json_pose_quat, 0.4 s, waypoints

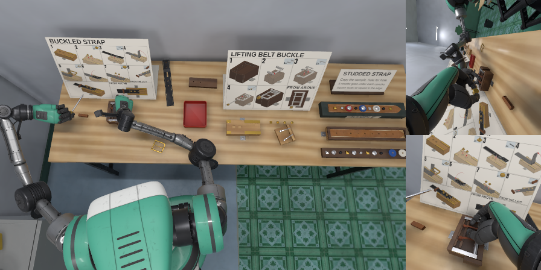R 632 126 59, 18 47 -87, 97 -23 7, 5, tips 16 33 124, 16 61 126, 6 44 74, -10 40 66, -22 39 59. L 601 301 132, 45 -43 -78, 51 84 -17, 3, tips 15 -34 124, 16 -60 124, 6 -45 62, -10 -43 56, -22 -42 51. Base. Camera 121 -187 1149, 28 -5 -96, -16 -99 1
{"right": {"position": [0.632, 0.126, 0.059], "rotation": [0.131, -0.751, -0.607, -0.223], "gripper": 0.005, "thumb": [0.016, 0.033, 0.124], "index": [0.016, 0.061, 0.126], "middle": [0.006, 0.044, 0.074], "ring": [-0.010, 0.040, 0.066], "little": [-0.022, 0.039, 0.059]}, "left": {"position": [0.601, 0.301, 0.132], "rotation": [0.286, 0.227, 0.916, -0.165], "gripper": 0.003, "thumb": [0.015, -0.034, 0.124], "index": [0.016, -0.060, 0.124], "middle": [0.006, -0.045, 0.062], "ring": [-0.010, -0.043, 0.056], "little": [-0.022, -0.042, 0.051]}, "base": [0.000, 0.000, 0.000]}

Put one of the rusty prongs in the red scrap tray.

{"right": {"position": [0.631, 0.126, 0.060], "gripper": 0.000, "thumb": [0.015, 0.036, 0.125], "index": [0.016, 0.056, 0.126], "little": [-0.021, 0.040, 0.060]}, "left": {"gripper": 0.000, "thumb": [0.017, -0.048, 0.119], "index": [0.018, -0.047, 0.119], "middle": [0.006, -0.045, 0.063], "ring": [-0.010, -0.043, 0.055], "little": [-0.021, -0.042, 0.051]}}
